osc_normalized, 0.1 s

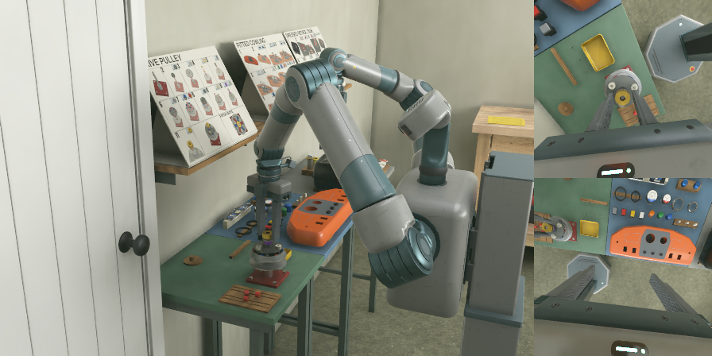R 432 -404 1155, 0 0 -100, 0 -100 0, 128. L 508 -79 947, 0 0 -100, -95 30 0, 43. Camera -115 1371 1632, 38 -87 -31, -92 -40 0

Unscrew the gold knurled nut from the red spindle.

[0.000, 0.000, 0.000, 0.000, 0.000, 0.000, -1.00, -0.004, -0.003, 0.001, -0.002, 0.006, -0.332, 0.32]
